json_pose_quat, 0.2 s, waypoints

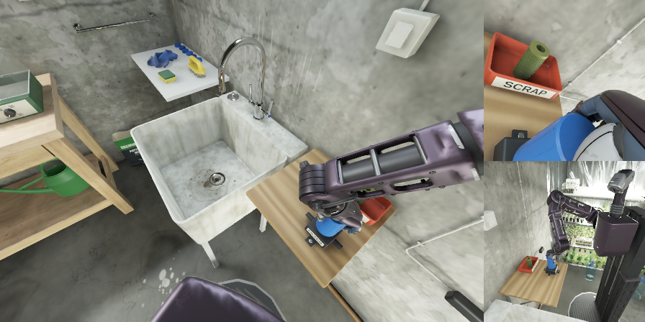R 395 -38 95, 0 0 -100, 57 -82 0, 48, tips 13 10 105, 18 70 105, 4 71 106, -11 65 102, -24 66 92. Base. Camera 112 45 548, 52 36 -77, 58 -82 0
{"arm": {"position": [0.395, -0.038, 0.095], "rotation": [0.000, -0.954, -0.300, -0.001], "gripper": 0.048, "thumb": [0.013, 0.010, 0.105], "index": [0.018, 0.070, 0.105], "middle": [0.004, 0.071, 0.106], "ring": [-0.011, 0.065, 0.102], "little": [-0.024, 0.066, 0.092]}, "base": [0.000, 0.000, 0.000]}

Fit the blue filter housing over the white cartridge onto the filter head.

{"arm": {"position": [0.394, -0.038, 0.092], "rotation": [-0.001, -1.000, -0.021, 0.003], "gripper": 0.033, "thumb": [0.014, 0.035, 0.100], "index": [0.018, 0.054, 0.104], "middle": [0.004, 0.061, 0.103], "ring": [-0.010, 0.062, 0.101], "little": [-0.023, 0.066, 0.092]}}
